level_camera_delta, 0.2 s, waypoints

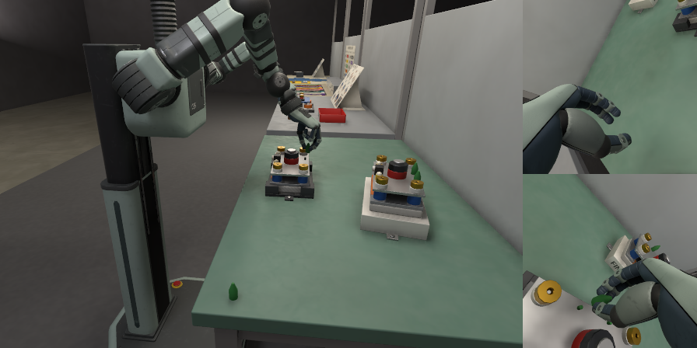R 142 285 949, 0 100 -1, 92 0 -39, 8, tips 12 29 104, 20 48 105, 5 50 105, -8 36 47. L 102 231 1325, 1 100 0, -90 1 44, 24, tips 13 -21 104, 20 -57 106, 5 -58 105, -8 -34 55. Base. Camera 1248, 0 37 93, 100 -1 0

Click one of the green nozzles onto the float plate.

R495505509500502500492t501509497i499495498m500495498r500500500 L500500499500500500501t500500500m500500500r500500500 B500500500
